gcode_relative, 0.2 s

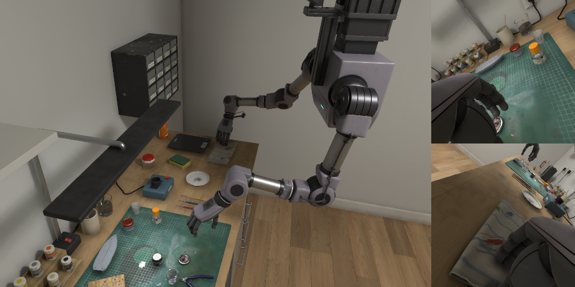R 414 -461 17, 4 2 -100, 26 97 3, 29, tips 14 23 125, 22 66 126, 5 67 125, -12 66 122, -33 70 110. L 500 299 103, 0 0 -100, -98 -18 0, 55, tips 15 -11 124, 24 -82 125, 5 -82 126, -14 -82 122, -36 -83 109. Base. Camera 461 1143 960, 1 -86 -51, -100 -3 4

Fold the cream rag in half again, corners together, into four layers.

T1 G91 G1 X1.3 Y3.0 Z0.2 A0.3 B-0.1 C-0.2 S18.9
T1 M100 (thumb) 0.6 2.1 0.1
T1 M100 (index) -0.4 -3.6 0.1
T1 M100 (middle) 0.0 -2.8 0.0
T1 M100 (ring) 1.3 -3.7 0.0
T1 M100 (little) 0.5 -3.2 0.0
